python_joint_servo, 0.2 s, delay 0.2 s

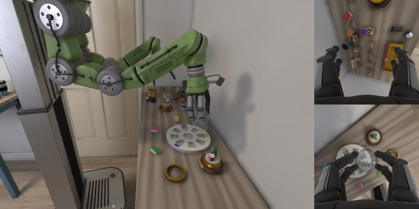R joints 20 -7 73 56 119 142 -123, 525 -383 1036, 17 -16 -97, -71 -71 0, 38, tips 19 -27 146, 18 27 146, -18 28 146, -18 -29 146. L joints 0 -9 62 69 132 131 120, 568 197 1001, 31 0 -95, -93 22 -30, 126, tips 18 74 147, 18 -74 147, -18 -74 147, -18 74 147. Torso joints 763. Base. Camera 222 -845 1321, 25 87 -43, 96 -27 2
right.servo_j([0.347, -0.118, 1.281, 0.974, 2.074, 2.477, -2.146])
right.gripper.move(0.038)
right.move_thumb(0.019, -0.027, 0.146)
right.move_index(0.018, 0.027, 0.146)
right.move_middle(-0.018, 0.028, 0.146)
right.move_ring(-0.018, -0.029, 0.146)
left.servo_j([-0.002, -0.154, 1.075, 1.208, 2.310, 2.283, 2.094])
left.gripper.move(0.126)
left.move_thumb(0.018, 0.074, 0.147)
left.move_index(0.018, -0.074, 0.147)
left.move_middle(-0.018, -0.074, 0.147)
left.move_ring(-0.018, 0.074, 0.147)
torso.move(0.763)
base.move(0.000, 0.000, 0.000)

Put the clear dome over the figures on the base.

right.servo_j([0.462, 0.140, 1.026, 0.882, 2.197, 2.295, -2.002])
right.gripper.move(0.023)
right.move_thumb(0.018, -0.018, 0.144)
right.move_index(0.018, 0.012, 0.142)
right.move_middle(-0.018, 0.014, 0.143)
right.move_ring(-0.018, -0.015, 0.143)
left.servo_j([-0.002, -0.155, 1.077, 1.208, 2.308, 2.284, 2.092])
